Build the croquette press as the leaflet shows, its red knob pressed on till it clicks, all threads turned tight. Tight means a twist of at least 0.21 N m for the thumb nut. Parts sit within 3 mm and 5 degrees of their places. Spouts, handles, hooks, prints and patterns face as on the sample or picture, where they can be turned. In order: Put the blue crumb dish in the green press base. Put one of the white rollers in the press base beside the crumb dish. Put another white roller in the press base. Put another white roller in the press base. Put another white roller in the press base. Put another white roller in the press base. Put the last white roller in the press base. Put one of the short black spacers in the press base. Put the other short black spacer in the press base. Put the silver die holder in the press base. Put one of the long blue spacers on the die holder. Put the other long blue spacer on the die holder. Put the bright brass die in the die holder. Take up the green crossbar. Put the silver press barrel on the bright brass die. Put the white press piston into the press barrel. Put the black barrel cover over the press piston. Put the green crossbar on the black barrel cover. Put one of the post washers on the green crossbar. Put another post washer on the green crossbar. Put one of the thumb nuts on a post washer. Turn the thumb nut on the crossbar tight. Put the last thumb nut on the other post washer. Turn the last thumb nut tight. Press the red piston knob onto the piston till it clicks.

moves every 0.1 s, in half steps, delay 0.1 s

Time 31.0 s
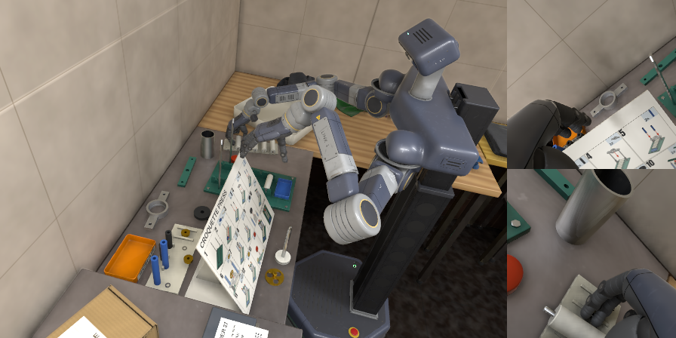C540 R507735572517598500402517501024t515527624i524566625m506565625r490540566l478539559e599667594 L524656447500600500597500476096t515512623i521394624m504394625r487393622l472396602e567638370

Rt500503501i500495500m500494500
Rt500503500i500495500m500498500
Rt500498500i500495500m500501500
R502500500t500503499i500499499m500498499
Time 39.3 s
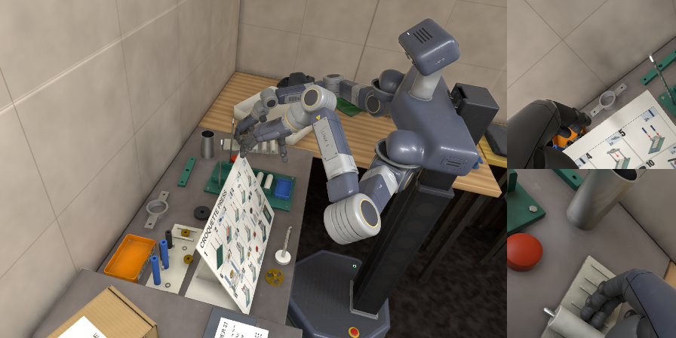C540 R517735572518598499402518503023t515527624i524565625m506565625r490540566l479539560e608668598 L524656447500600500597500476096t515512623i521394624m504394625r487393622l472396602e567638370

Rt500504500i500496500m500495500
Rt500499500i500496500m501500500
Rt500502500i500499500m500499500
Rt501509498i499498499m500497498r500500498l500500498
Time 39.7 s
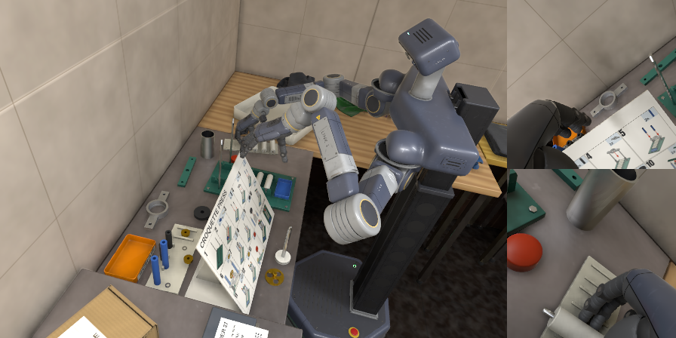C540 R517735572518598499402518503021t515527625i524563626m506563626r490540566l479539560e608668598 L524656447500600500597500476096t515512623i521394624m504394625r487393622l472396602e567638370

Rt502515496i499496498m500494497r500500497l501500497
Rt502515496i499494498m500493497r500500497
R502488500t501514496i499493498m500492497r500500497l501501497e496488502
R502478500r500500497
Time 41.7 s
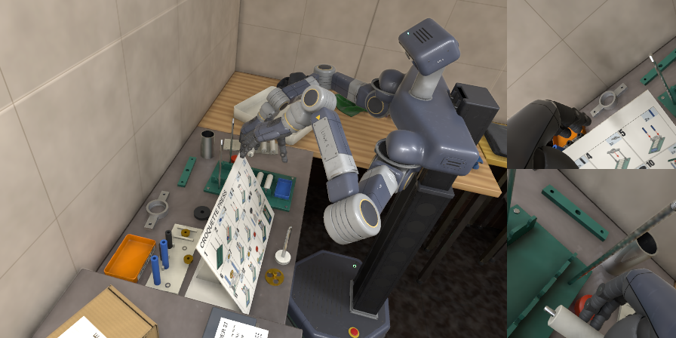C540 R521716528517599497403517516018t515529624i524563625m506563626r490543556l478542551e589657589 L524656447500600500597500476096t515512623i521394624m504394625r487393622l472396602e567638370

R497520400498508500500e436514435
R493528406500508500500e440516431
R494536428500506500500
R497540454500504500500
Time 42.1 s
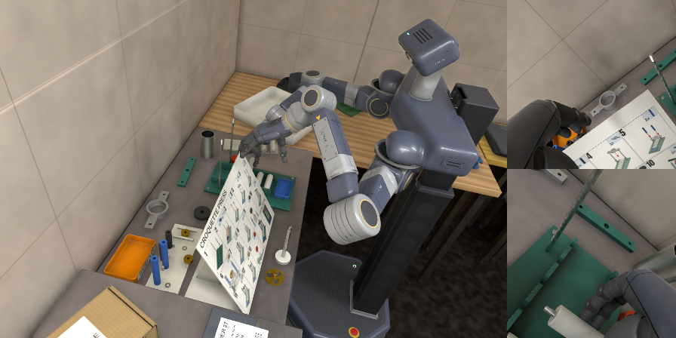C540 R519722510517598496404517520018t515529624i524563625m506563626r490543556l478542551e577660575 L524656446500600500597500476096t515512623i521394624m504394625r487393622l472396602e567638370

R501526480
hold
R502500502
hold
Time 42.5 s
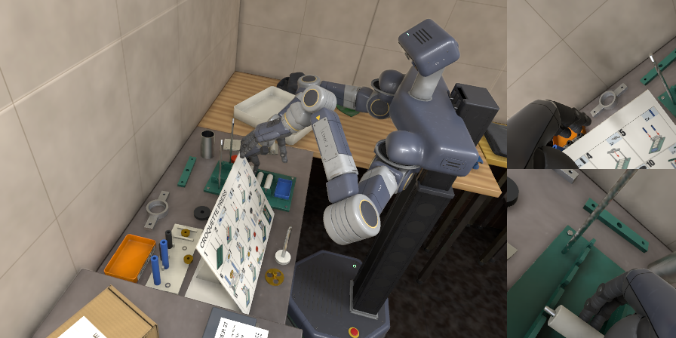C540 R519725508517599496404517521018t515529624i524563625m506563626r490543556l478542551e576662573 L524656447500600500597500476096t515512623i521394624m504394625r487393622l472396602e567638370

R502498500t500514496
hold
R502500502
R502508502502500500500
R502516500504500500500
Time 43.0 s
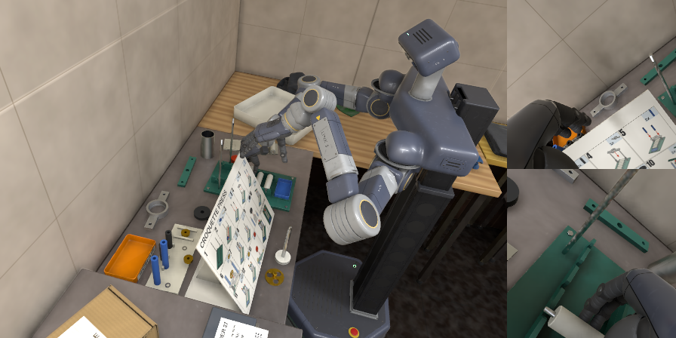C540 R519726508517599496404517521018t515529624i524563625m506563626r490543556l478542551e576663572 L524656446500600500597500476096t515512623i521394624m504394625r487393622l472396602e567638370

R502518500
R502516500
R502514500500500500500
R502512500
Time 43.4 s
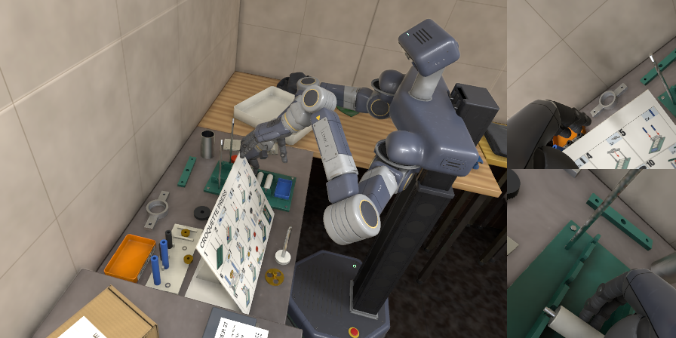C540 R519730507517599498404517521018t515529624i524563625m506563626r490543556l478542551e576665571 L524656446500600500597500476096t515512623i521394624m504394625r487393622l472396602e567638370

R502508502
hold
hold
R502502502
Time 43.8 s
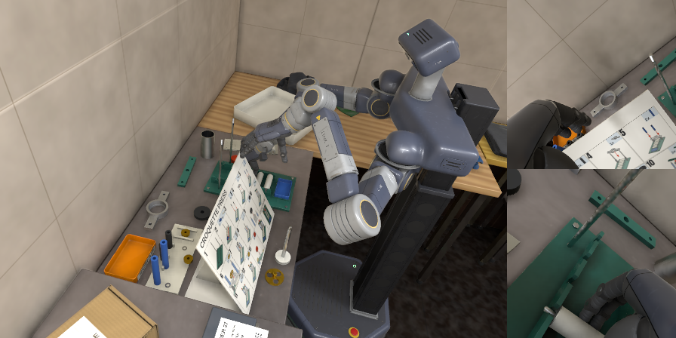C540 R519731507517599498404517521018t515529624i524563625m506563626r490543556l478542551e576665571 L524656446500600500597500476096t515512623i521394624m504394625r487393622l472396602e567638370

R502504502e498496498
R502504502
hold
hold
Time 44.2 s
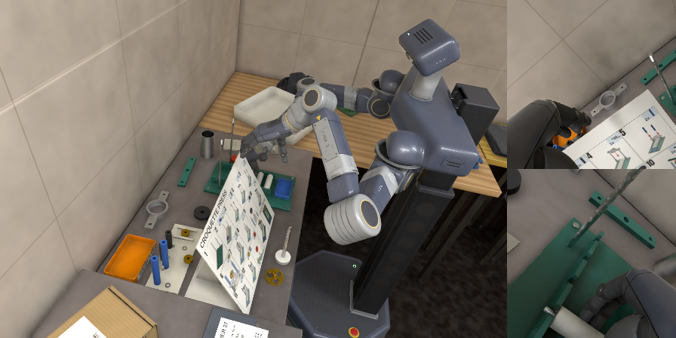C540 R519731507517599498404517521018t515529624i524563625m506562625r490543556l478542551e575664571 L524656446500600500597500476096t515512623i521394624m504394625r487393622l472396602e567638370

Rt500507498i500497499m500496498
R502502502t500501500i500501500m500500501
Rt500499500i500502500m500502500
R502498500t500498500i500503500m500503500
R504478500t500497500i500504500m500504500
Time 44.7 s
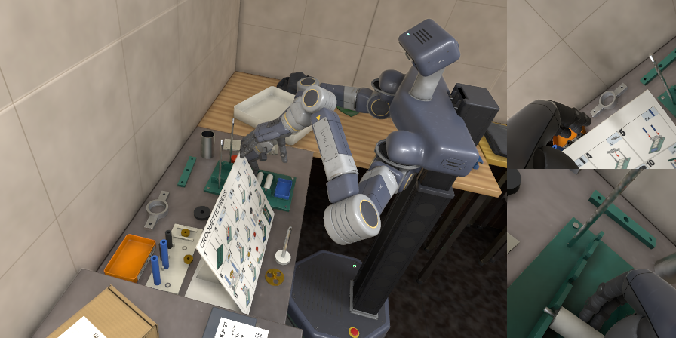C540 R519731507517598498404517522024t515526624i524565625m506565625r490543556l478542551e575664571 L524656446500600500597500476096t515512623i521394624m504394625r487393622l472396602e567638370

R504454506i500502500
R506446528t500499500i500502500m500503500r500498504l500499503
R509450552r500499504e524474541
R512458575500496500500r500498507l501498506e539472556
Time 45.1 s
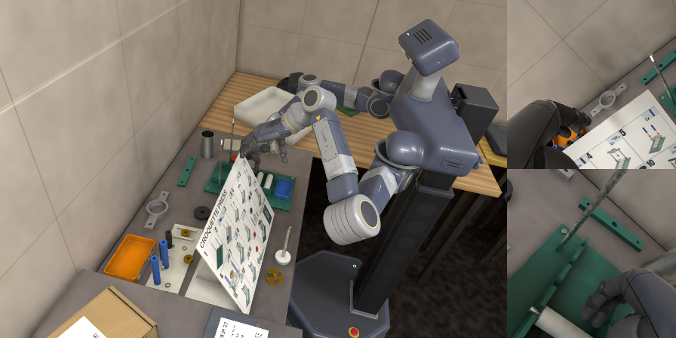C540 R520721513517599498404517522028t515525624i524567625m506568626r490542559l478541553e578660576 L524656446500600500597500476096t515512623i521394624m504394625r487393622l472396602e567638370

R513464591500494500500l500499503e554478565
R513468599498492500500r500500503l500500503e566484569
R515470599498492500500r500500502l500500502e567486560
R515474599500490500500r500500502e569492552
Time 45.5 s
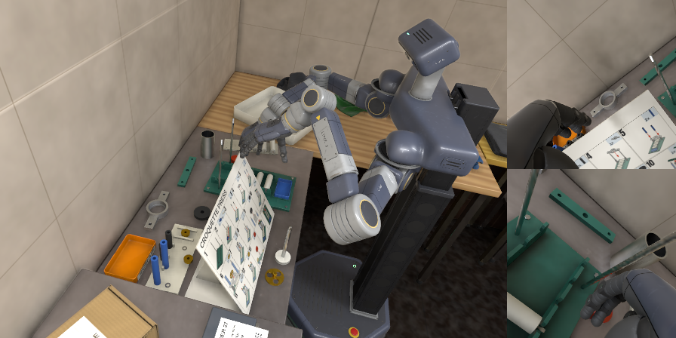C540 R523713537517599498403517515028t515525624i524568625m506569626r490541564l478540558e592655591 L524656447500600500597500476096t515512623i521394624m504394625r487393622l472396602e567638370

R513482599500490500500e567494544
R513498599498490500500r500500501l501500501e570502540
R513512599498490500500e564510531 L502498500
R513526597500492500500e561520525
